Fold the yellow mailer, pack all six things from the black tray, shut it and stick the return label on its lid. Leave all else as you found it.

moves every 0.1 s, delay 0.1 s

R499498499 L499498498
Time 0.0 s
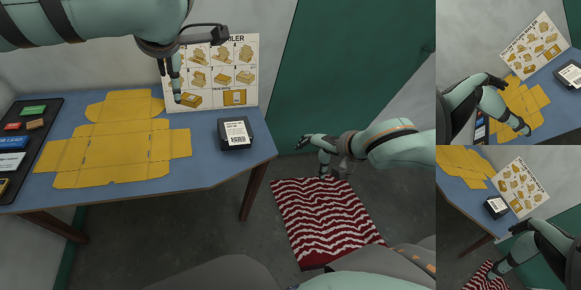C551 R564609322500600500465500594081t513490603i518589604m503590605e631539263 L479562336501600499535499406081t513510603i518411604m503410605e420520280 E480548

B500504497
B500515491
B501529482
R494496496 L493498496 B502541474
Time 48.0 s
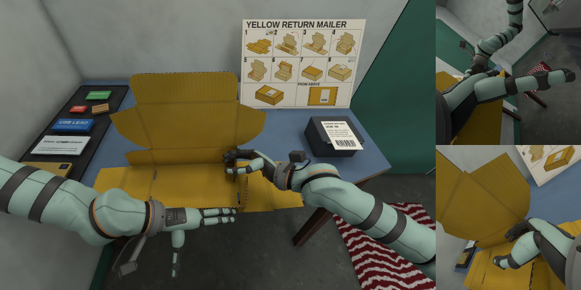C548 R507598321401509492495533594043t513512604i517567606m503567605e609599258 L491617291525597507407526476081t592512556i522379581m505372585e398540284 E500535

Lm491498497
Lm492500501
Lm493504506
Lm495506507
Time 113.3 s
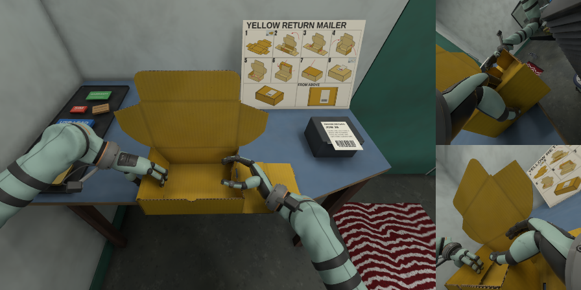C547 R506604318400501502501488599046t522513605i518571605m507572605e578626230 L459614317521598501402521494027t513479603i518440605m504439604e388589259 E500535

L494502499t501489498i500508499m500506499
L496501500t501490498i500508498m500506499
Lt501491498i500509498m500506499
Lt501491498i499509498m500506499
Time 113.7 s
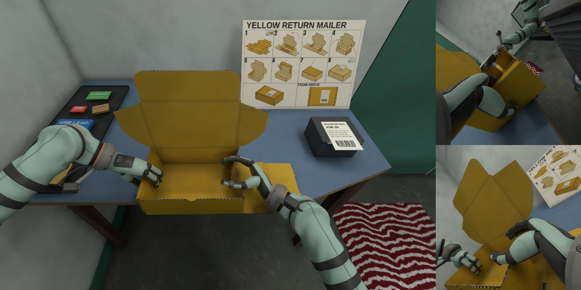C547 R506604318400501502501488599046t522513605i518571605m507572605e578626230 L457615317521598501402521494012t513470602i518447604m504445603e387589258 E500535

Lt501490497i499508498m500506499
Lt501488496i500507498m500505499
Lt501486495i500507498m500505499
hold
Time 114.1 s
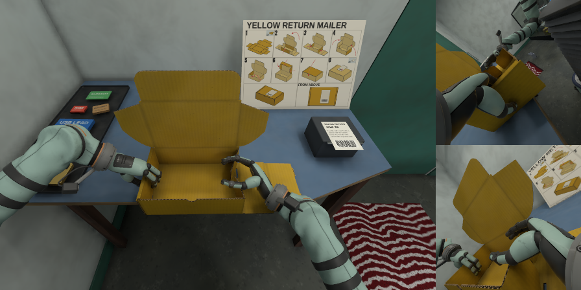C547 R506604318400501502501488599046t522513605i518571605m507572605e578626230 L457615317521598501402521494006t513468602i518451603m503450603e387589258 E500535

R502501500497499502500 L503500500500501501500t501494498i500503499m500501499
R505492501494498502500 L503501500500501503500t500501500i500499500m500499500
R508484503493498502500 L503502500500500503500t500501500i500498500m500498500
R510478503493498502500m498500500 L502503500500500503500t500502500i500498500m500497500
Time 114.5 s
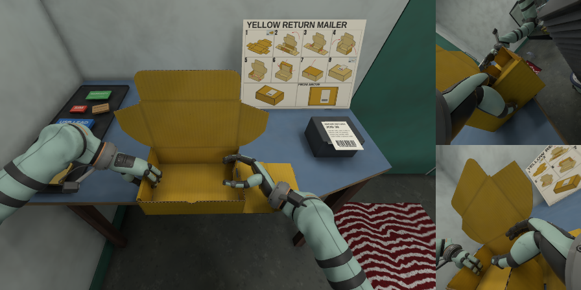C548 R508600318400501499499495600050t514509605i517571605m504571605e581625232 L457615316518598501402518495009t513471603i518450604m503449603e387588258 E500535

R517481501494498502500t499498499m499501500 L501502499500500502500t500502500i500498500m500497500
R527488500t499498500 L501501498500500501500t500503500i499497500m500496500
R536492500e525491498 Lt500503500i499497500
R542495500500500500500e525491494 Lm500498500
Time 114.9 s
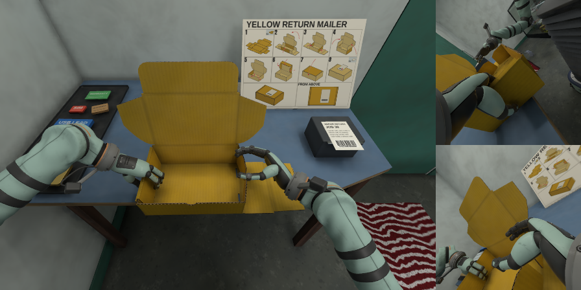C548 R519594319400500498498500600052t513507604i517571605m503572605e591621233 L457616316516599501401516495017t513474603i517445604m503444603e387588258 E500535

R531497500e517493495 Lt500502500m500499500
R513498500
hold
Lt501499499i500501499
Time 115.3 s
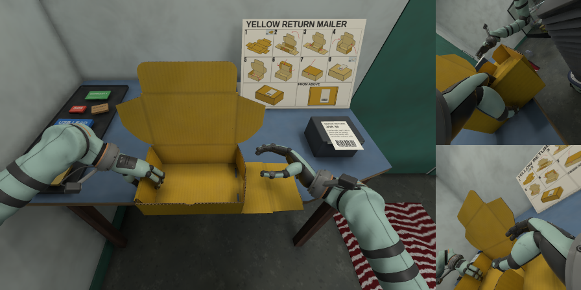C548 R527594319400500498498500600053t512507605i517571605m503572605e596619232 L457616316516599501401516495020t513476603i517444604m503443603e387588258 E500535

Li500502499
Lm500501499
R500500499 Lt501498500i501502500m500501500
R499501499 L499500498
Lm500501500
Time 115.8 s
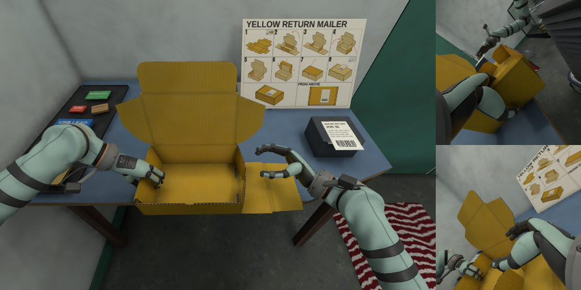C548 R527594319400500498498500600053t512507605i517571605m503572605e595620231 L457616316516599501401516495019t513476602i517444603m503443603e386588258 E500535

L499499499t500498500i500502500
Lt500498500
Li500503500m500501500
Lt500495500m500500501
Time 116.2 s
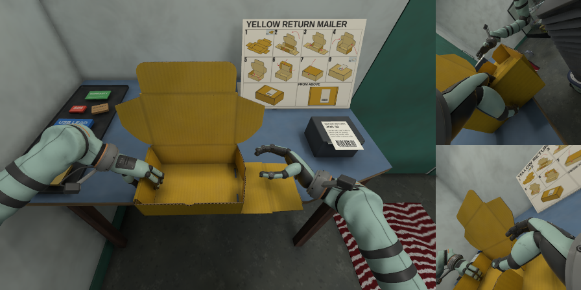C548 R527594319400500498498500600053t512507605i517571605m503572605e595620231 L457616316516599501401516495018t513475603i518445604m503444603e386588258 E500535

Lt502480493i500511497m500505499
L500499499t504468484i499520492m500510497
Lt504469483i499521491m501510496
Li499522490m501510497
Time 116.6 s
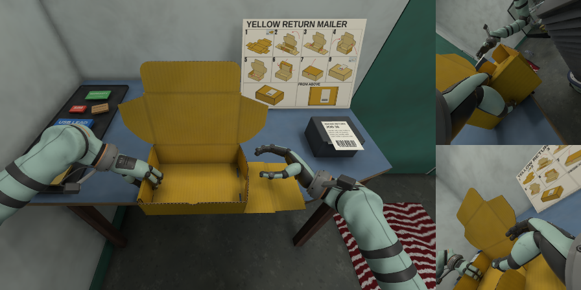C548 R527594319400500498498500600053t512507605i517571605m503572605e595620231 L457616316516599501401516495004t513464600i517449603m504448603e386588258 E500535

Lt504475486m501511497
L500497499t504474485i500523489m500511496
Lt504472483i499523488m500512495
Lt504471483i499524488
L501498499
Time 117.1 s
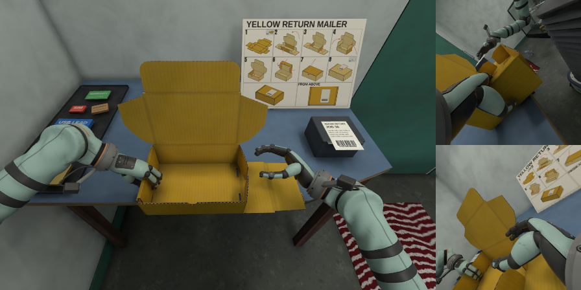C548 R527594319400500498498500600053t512507605i517571605m503572605e595620231 L456616316516599501401516495003t514465601i517450604m504449604e386588258 E500535

hold
L500497499
hold
hold
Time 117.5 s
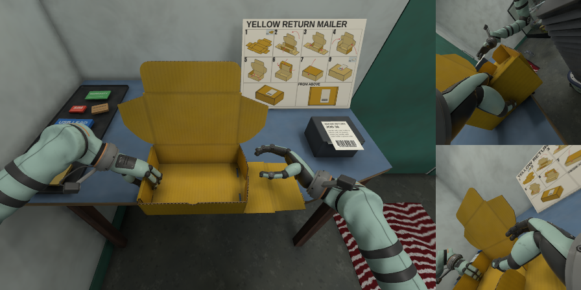C548 R527594319400500498498500600053t512507605i517571605m503572605e595620231 L456616316516599501401516495003t514466602i517450604m504449604e386588258 E500535

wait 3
L500498499
hold
hold
L501500498500499500500t503474486i499522489
L502501497t501487495i500510496m500505498
L502501497500499500500t500500499i500499500m500499500
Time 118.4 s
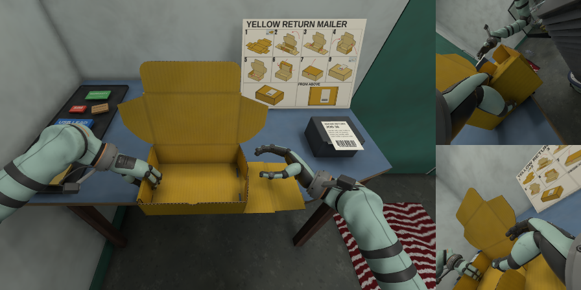C548 R527594319400500498498500600053t512507605i517571605m503572605e595620231 L457616315516599501401516494004t513466602i518451604m504450604e386588258 E500535

L501502497t500501500
L501504498i499498500m500498500
L501506499t500501500i500498500m500498500
L500508499t500503500i500497500m500496500
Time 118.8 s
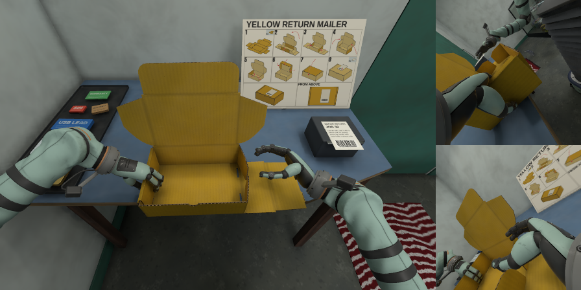C548 R527595319400500498498500600053t512507605i517571605m503572605e595620232 L457618315516599501402516493009t513469603i517447605m504447604e386589257 E500535

L500511499i500497500
L500511499500500501500
Lm500500499
Lt500504501i500501500m500501500
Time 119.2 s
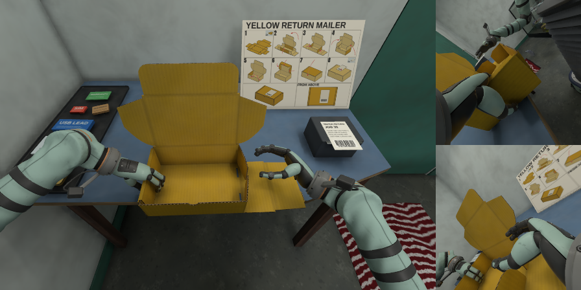C547 R527595320400500498498500600053t512507605i517571605m503572605e595620232 L457618316517599501402517493014t513471602i517444605m504444604e387590258 E500535

R500499500 Lt500505502i500500501m500500501
Lt500503502
Lt500498501i500503500m499503501
Li500505500m499504500
Lt500495500i500505500m500505500
